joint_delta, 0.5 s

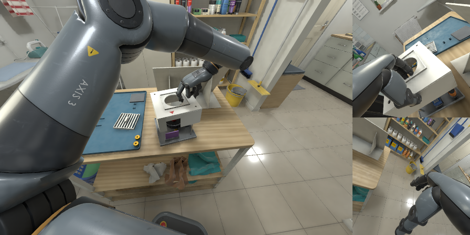R joints 7 81 52 104 -94 112 -172, 381 -418 372, 1 0 -100, 100 1 1, 96, tips 17 -13 122, 29 106 123, 6 107 125, -18 107 121. L joints 126 23 -120 71 136 -108 172, 564 78 203, 1 7 -100, 52 -85 -6, 44, tips 18 -16 123, 26 -77 125, 6 -77 125, -14 -43 56. Torso joints 595. Base. Head 15 45. Camera 129 21 512, 68 18 -71, 25 -97 0

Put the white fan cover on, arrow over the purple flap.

R500499501500500500499500t500500500i500500500m500500500r500500500 L476483496490483502494485t500485498i499508499m500507498r500500500 B500500500
